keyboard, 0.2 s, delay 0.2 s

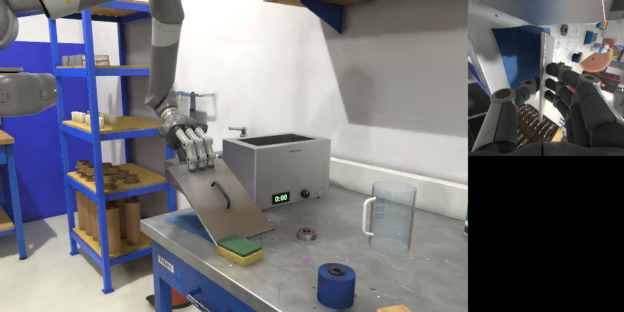R -96 257 1039, 47 62 -62, 38 -78 -50, 2, tips 0 -18 175, 30 7 175, 0 7 177, -30 7 178. Camera 1179, 0 22 98, 100 0 0

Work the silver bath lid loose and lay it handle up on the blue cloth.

> a7 f32 w8 i1 x1 thumb 0 1 0 index 0 1 1
